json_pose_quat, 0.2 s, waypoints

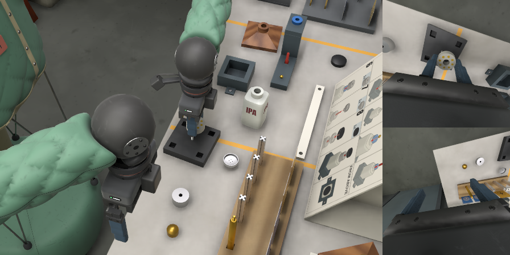R 651 -387 1070, 0 0 -100, 0 100 0, 110. L 646 -34 869, 0 0 -100, -3 100 0, 42. Camera 886 -811 1873, -19 59 -78, 95 31 0
{"right": {"position": [0.651, -0.387, 1.070], "rotation": [0.001, 0.000, -1.000, -0.001], "gripper": 0.110}, "left": {"position": [0.646, -0.034, 0.869], "rotation": [0.000, -0.013, 1.000, 0.002], "gripper": 0.042}}

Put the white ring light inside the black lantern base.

{"right": {"position": [0.652, -0.387, 1.070], "rotation": [0.001, 0.000, -1.000, 0.000]}, "left": {"position": [0.644, -0.045, 0.860], "rotation": [0.001, 0.013, 1.000, -0.001], "gripper": 0.032}}
